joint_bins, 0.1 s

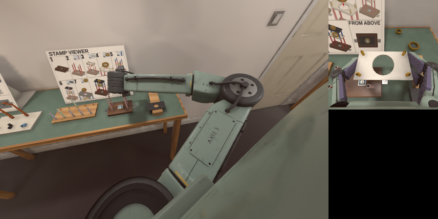R joints 82 106 -84 128 57 -70 -100, 758 -172 131, 72 -29 -63, -38 -93 0, 103. Torso joints 586. Base. Camera 222 -45 514, 56 -38 -74, -56 -83 0

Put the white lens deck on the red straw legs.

116 130 127 128 127 120 137 199 128 128 128 128
